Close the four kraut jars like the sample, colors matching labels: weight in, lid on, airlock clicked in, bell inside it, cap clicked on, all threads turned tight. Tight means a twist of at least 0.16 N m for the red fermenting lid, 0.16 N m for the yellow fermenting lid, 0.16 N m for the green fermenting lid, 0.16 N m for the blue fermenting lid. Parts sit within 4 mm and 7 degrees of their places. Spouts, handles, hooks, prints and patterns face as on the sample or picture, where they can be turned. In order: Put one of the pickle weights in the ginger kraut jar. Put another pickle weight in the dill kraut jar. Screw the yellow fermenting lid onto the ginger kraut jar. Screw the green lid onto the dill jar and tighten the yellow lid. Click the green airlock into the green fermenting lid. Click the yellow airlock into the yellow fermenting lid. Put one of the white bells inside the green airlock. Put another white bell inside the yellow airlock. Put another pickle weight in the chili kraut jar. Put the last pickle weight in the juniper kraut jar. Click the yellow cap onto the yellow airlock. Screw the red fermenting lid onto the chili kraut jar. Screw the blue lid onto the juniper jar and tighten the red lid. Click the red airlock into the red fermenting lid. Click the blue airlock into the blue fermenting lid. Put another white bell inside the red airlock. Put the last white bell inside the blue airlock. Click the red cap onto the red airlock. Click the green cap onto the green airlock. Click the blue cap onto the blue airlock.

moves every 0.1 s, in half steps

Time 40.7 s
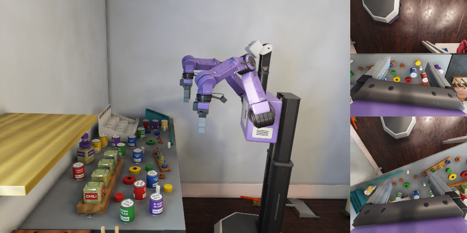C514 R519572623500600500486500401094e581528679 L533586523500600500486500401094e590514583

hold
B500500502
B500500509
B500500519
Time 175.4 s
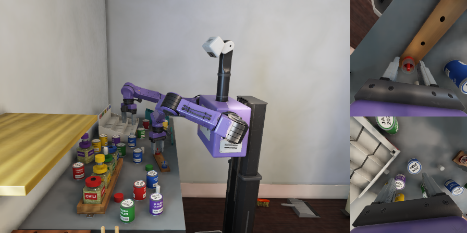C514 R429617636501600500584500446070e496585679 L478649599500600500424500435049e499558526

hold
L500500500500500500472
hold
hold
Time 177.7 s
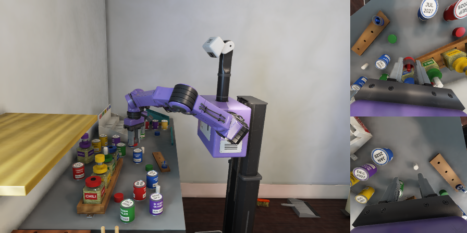C514 R449623609500600500595500469049e495591676 L452612537500600500443500418031e510542478

R564520419500470500500 L438460351500482500500e525510444
R564518419500470500500 L438460351499482499500e519514455
R564518419500470500500 L439462349497482500500e513516464
R564518419499470499500 L440460351497482500500e507516475
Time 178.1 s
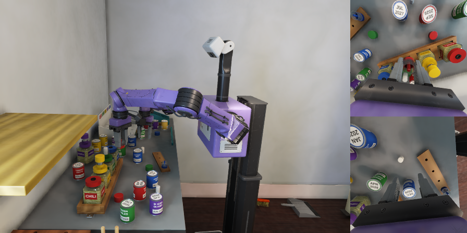C514 R460626595500600501599500487049e490594670 L441605512500600501452501412031e513544469

R565518418499470499500 L439460352499484501500
R565518418499470499500 L439466352499484501500
R565518418500470500500 L439484355499486501500
R564518419500472500500 L444508363499486501500
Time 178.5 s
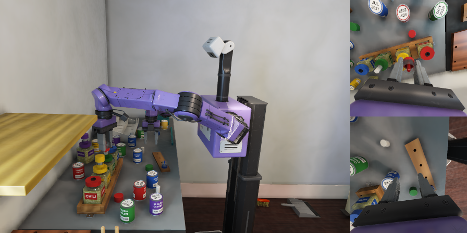C514 R471629581500600500600500504049e485597660 L431599487500600501461501408031e512547468

R564518419500474500500 L454544392499488501500
R564518419499474499500 L469574425499490501500e476552495
R562518423499476499500 L482580460
R556516428497480500500 L492568483499496501500
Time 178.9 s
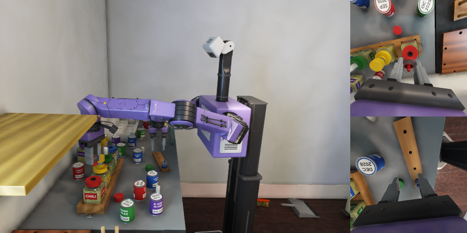C514 R481632567500600501598500520049e481599648 L424609472500600500466500406031e508555468

R550514440500484500500 L497542494
R543510449500488500500
R531508463500490500500
R521506472
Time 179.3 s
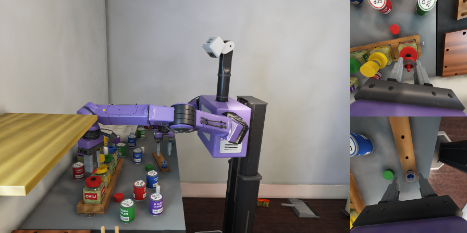C514 R489634558500600501596500528049e479601638 L424614471499600500467500405031e508557467

hold
R506502495
hold
hold
